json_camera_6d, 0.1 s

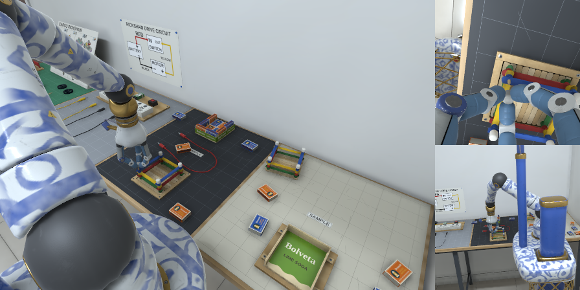R -248 55 807, 0 79 61, 81 -36 47, 7, tips 0 -11 146, 11 6 146, -10 5 146. Base. Camera 614, 0 -79 -61
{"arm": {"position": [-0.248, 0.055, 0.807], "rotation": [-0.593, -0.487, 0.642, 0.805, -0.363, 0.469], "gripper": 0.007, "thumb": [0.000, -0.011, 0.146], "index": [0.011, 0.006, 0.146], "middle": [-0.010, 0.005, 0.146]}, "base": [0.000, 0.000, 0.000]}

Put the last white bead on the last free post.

{"arm": {"position": [-0.252, 0.058, 0.812], "rotation": [-0.592, -0.488, 0.642, 0.806, -0.362, 0.468], "gripper": 0.000, "thumb": [0.000, -0.001, 0.141], "index": [-0.002, -0.001, 0.138], "middle": [0.003, -0.002, 0.138]}, "base": [0.000, 0.000, 0.000]}
